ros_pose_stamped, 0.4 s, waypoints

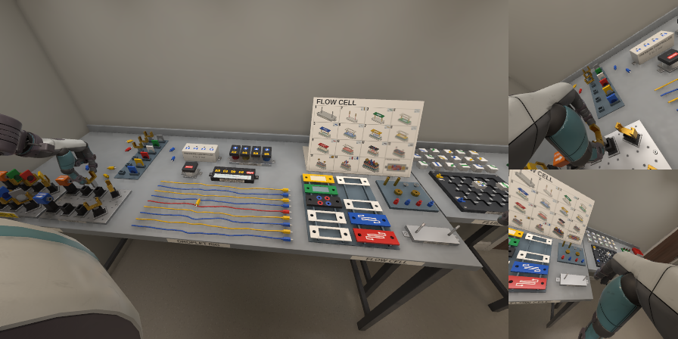R 628 -230 223, 0 0 -100, 100 0 0, 119, tips 21 -14 152, 30 130 154, 6 130 155. L 278 812 111, 0 1 -100, -81 -58 -1, 21, tips 21 -28 153, 23 -83 155, 9 -55 79. Base. Head 36 40. Camera 197 50 561, 62 45 -64, 59 -81 0
right_pose: {position: {x: 0.6279, y: -0.2300, z: 0.2228}, orientation: {x: -0.707, y: -0.707, z: -0.001, w: 0.000}}
right_gripper: {position: 0.1190}
right_thumb: {thumb_x: 0.0213, thumb_y: -0.0136, thumb_z: 0.1519}
right_index: {index_x: 0.0299, index_y: 0.1296, index_z: 0.1536}
right_middle: {middle_x: 0.0058, middle_y: 0.1302, middle_z: 0.1545}
left_pose: {position: {x: 0.2784, y: 0.8119, z: 0.1107}, orientation: {x: -0.889, y: 0.457, z: 0.000, w: 0.004}}
left_gripper: {position: 0.0212}
left_thumb: {thumb_x: 0.0214, thumb_y: -0.0278, thumb_z: 0.1533}
left_index: {index_x: 0.0227, index_y: -0.0832, index_z: 0.1549}
left_middle: {middle_x: 0.0091, middle_y: -0.0555, middle_z: 0.0791}
base: {forward: 0.0000, left: 0.0000, turn_left: 0.000}
head: {pan: 0.628, tilt: 0.699}

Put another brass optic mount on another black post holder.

right_pose: {position: {x: 0.6288, y: -0.2300, z: 0.2222}, orientation: {x: -0.707, y: -0.707, z: 0.000, w: -0.001}}
right_thumb: {thumb_x: 0.0212, thumb_y: -0.0135, thumb_z: 0.1519}
left_pose: {position: {x: 0.2769, y: 0.8119, z: 0.1078}, orientation: {x: -0.883, y: 0.469, z: 0.003, w: 0.000}}
left_gripper: {position: 0.0060}
left_thumb: {thumb_x: 0.0216, thumb_y: -0.0371, thumb_z: 0.1512}
left_index: {index_x: 0.0237, index_y: -0.0732, index_z: 0.1527}
left_middle: {middle_x: 0.0091, middle_y: -0.0556, middle_z: 0.0791}
base: {forward: 0.0000, left: 0.0001, turn_left: 0.000}
